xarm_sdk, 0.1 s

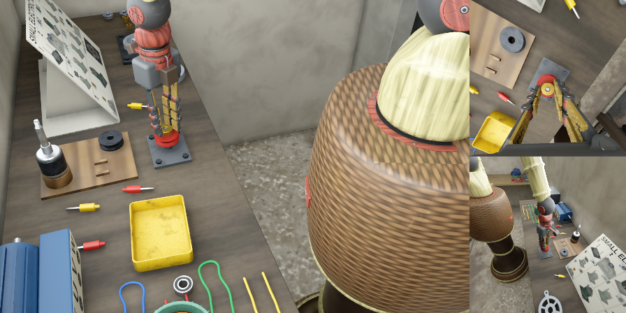R 509 -229 82, 0 0 -100, -63 -78 0, 29. Camera 309 561 699, 4 -74 -67, -100 -4 -1
arm.set_servo_cartesian([509.1, -228.9, 81.5, -179.9, -0.3, -39.0])
arm.set_gripper_position(188)

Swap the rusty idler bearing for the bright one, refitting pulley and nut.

arm.set_servo_cartesian([509.2, -228.7, 79.7, -179.9, -0.2, -41.2])
arm.set_gripper_position(285)
